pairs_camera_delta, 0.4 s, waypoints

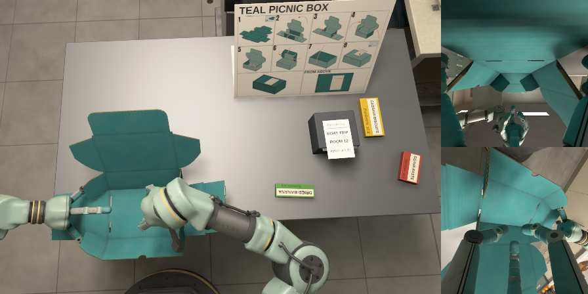R -165 157 844, -36 22 91, -92 -21 -32, 28, tips 0 -21 147, 20 11 147, -19 11 147. L -325 185 947, 87 11 48, -27 -72 64, 142, tips 0 108 127, 94 -54 130, -94 -54 130. Base. Camera 1016, 0 -25 -97

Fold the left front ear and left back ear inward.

R: position x=-57 y=+26 z=+78 rotation rx=-1.6 ry=+5.1 rz=+1.6 grip=-14 thumb thumb_x=+0 thumb_y=+9 thumb_z=-3 index index_x=-9 index_y=-5 index_z=-3 middle middle_x=+9 middle_y=-5 middle_z=-3 | L: position x=-1 y=+0 z=+0 thumb thumb_x=+0 thumb_y=+1 thumb_z=-1 index index_x=+2 index_y=-2 index_z=-2 middle middle_x=-1 middle_y=-1 middle_z=-1 | base forward=+0 left=+0 turn_left=+0.0
